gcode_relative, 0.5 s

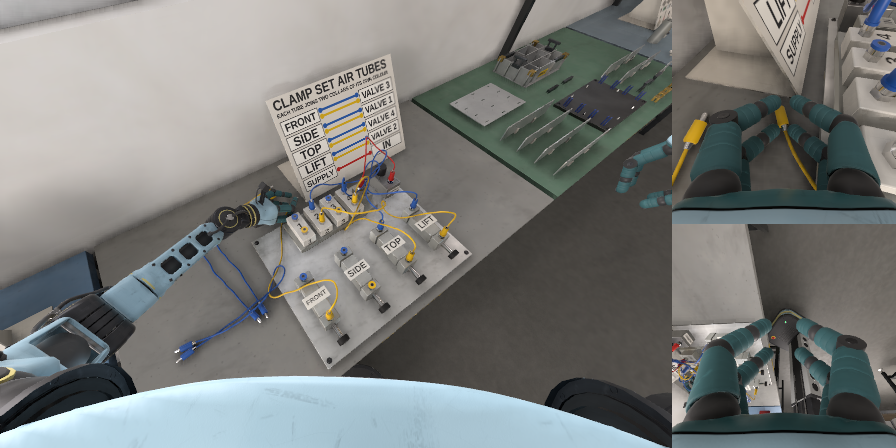R 444 -546 287, -8 12 -99, -83 -56 0, 25, tips 19 -20 131, 19 21 131, -19 20 131, -19 -21 131. L 596 154 27, 67 -57 -48, -65 -76 0, 8, tips 19 13 130, 19 -11 129, -19 -12 130, -19 12 130. Base. Head 2 57. Camera 123 0 655, 54 2 -84, 3 -100 0

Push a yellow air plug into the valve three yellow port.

T1 G91 G1 X0.0 Y0.0 Z0.0 A0.0 B0.0 C0.0 S24.6
T2 G91 G1 X0.0 Y0.0 Z0.0 A0.0 B0.0 C0.0 S18.0
T2 M100 (middle) 0.0 -4.1 0.6
T2 M100 (ring) 0.0 3.2 0.2
